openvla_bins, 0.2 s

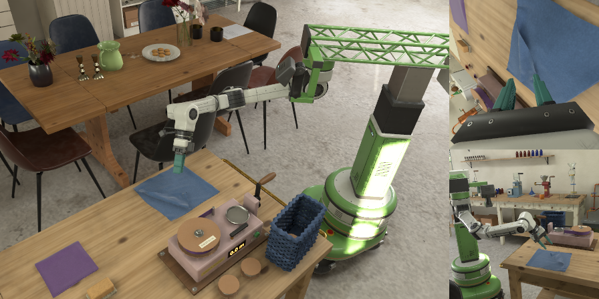R -181 80 1483, -15 99 5, 9 -4 100, 38. Camera 1966, 5 -78 -63

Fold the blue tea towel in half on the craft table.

143 139 134 129 148 141 111
